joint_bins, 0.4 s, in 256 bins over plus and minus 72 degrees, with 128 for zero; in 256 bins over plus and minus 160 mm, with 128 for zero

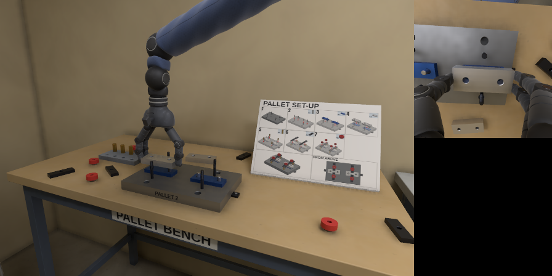R joints 89 53 -112 118 -69 -12 81, 611 -303 947, 1 0 -100, 30 95 1, 118, tips 0 -70 177, 15 70 179, -15 70 179. Torso joints 876. Base. Camera -187 -543 1239, 96 10 -26, 10 -99 1

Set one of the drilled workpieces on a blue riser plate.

126 128 128 127 129 127 127 173 128 128 128 128 128 128 128 128 128 128 128 128 128
